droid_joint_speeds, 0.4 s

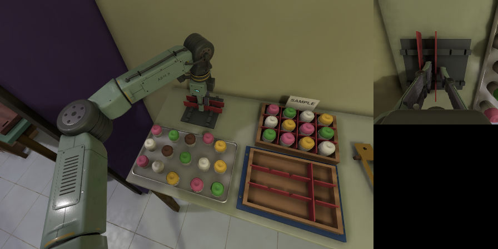R joints -39 92 85 79 -91 -95 52, 823 -12 35, 0 0 -100, -100 4 0, 18. Torso joints 617. Base. Camera 381 -157 584, 50 27 -82, 31 -94 -12

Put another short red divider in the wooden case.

[0.00, 0.00, 0.00, 0.00, 0.00, 0.00, 0.00, 1.00, 0.000, 0.000, 0.000, 0.000]
